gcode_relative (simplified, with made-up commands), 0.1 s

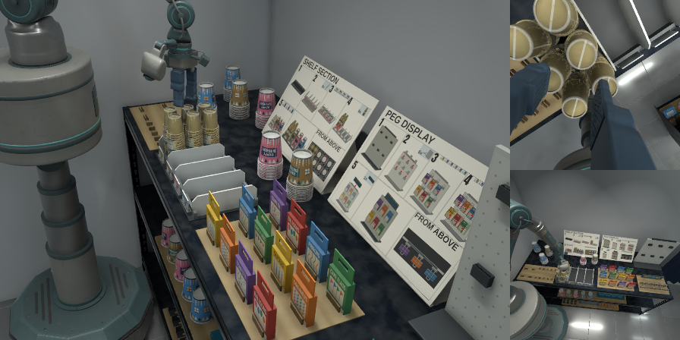R 386 -218 197, -9 -7 -99, -76 -64 12, 50. Base. Camera 80 -1509 746, 34 79 -51, 92 -38 2

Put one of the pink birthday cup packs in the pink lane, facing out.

G91 G1 X20.5 Y-18.0 Z-0.2 A0.1 B0.0 C-2.9 S69.5
